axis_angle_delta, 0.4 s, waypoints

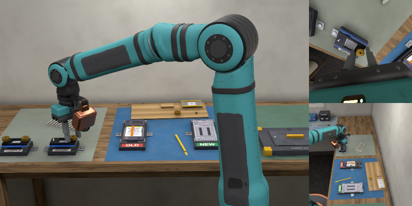R 572 316 50, 0 0 -100, 25 -97 0, 31. Camera -651 640 696, 81 -42 -40, -47 -88 -2

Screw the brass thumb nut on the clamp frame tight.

position: 0.0 0.0 0.0; rotation: 0.00 0.00 -1.00 52.3; gripper: 2.0
